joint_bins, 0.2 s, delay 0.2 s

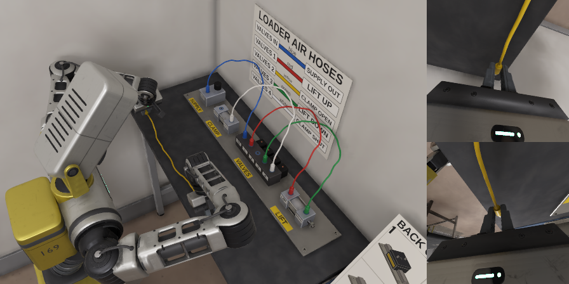R joints 105 21 -112 109 -84 98 -1, 374 -138 908, 0 -46 -89, 100 -7 4, 14. L joints 109 76 -117 113 -111 95 -52, 386 450 907, 2 45 -89, -100 -1 -3, 14. Torso joints 367. Base. Camera 64 -690 1947, 33 60 -73, 87 -49 -1

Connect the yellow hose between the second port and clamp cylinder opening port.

136 139 137 134 128 121 146 0 134 133 139 122 144 126 132 0 128 128 128 128
